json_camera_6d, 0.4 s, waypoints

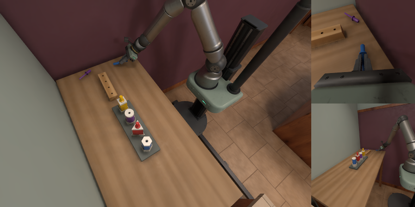R -231 -283 1027, -76 48 44, -25 -84 48, 6. Base. Camera 788, 6 -51 -86
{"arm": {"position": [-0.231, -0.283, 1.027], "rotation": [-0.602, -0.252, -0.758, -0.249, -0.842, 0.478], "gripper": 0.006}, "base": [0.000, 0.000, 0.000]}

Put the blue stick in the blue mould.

{"arm": {"position": [-0.216, -0.256, 0.990], "rotation": [-0.555, -0.138, -0.821, -0.444, -0.785, 0.432], "gripper": 0.000}, "base": [0.000, 0.000, 0.000]}
